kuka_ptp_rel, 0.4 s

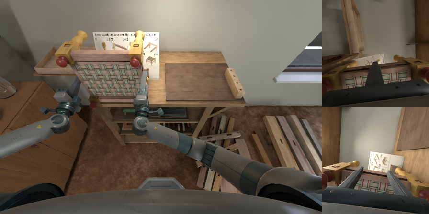R joints 27 2 -68 102 -63 -75 -18, 638 84 176, 100 -2 9, 9 0 -100, 90. L joints 15 69 -49 118 -52 -50 25, 641 440 176, 100 4 3, -3 3 100, 0. Torso joints 775. Base. Head 0 54. Camera 127 4 650, 58 0 -81, 0 -100 0

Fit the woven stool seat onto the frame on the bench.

R: PTP_REL {A1 -0.06, A2 5.96, A3 1.04, A4 5.75, A5 3.20, A6 1.97, A7 -2.04}
R: GRIP(88.3)
L: PTP_REL {A1 -0.74, A2 3.67, A3 1.28, A4 -3.96, A5 -1.74, A6 5.01, A7 5.51}
L: GRIP(40.0)
